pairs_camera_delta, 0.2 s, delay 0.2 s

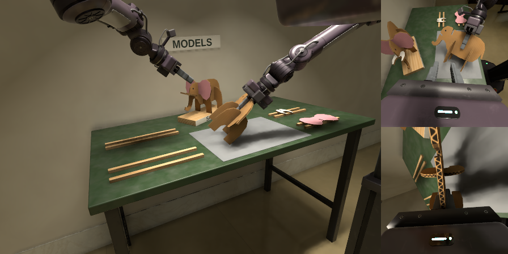R 189 -60 821, -66 66 35, 74 66 14, 6. L -10 -184 790, 72 44 54, 36 42 -83, 30. Base. Camera 363, -7 -94 -35

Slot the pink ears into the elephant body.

R: position x=-23 y=-6 z=+7 rotation rx=-2.9 ry=+19.5 rz=-7.8 grip=-6 | L: position x=+8 y=+20 z=+17 rotation rx=-1.8 ry=+2.3 rz=-0.1 | base forward=+0 left=+0 turn_left=+0.0
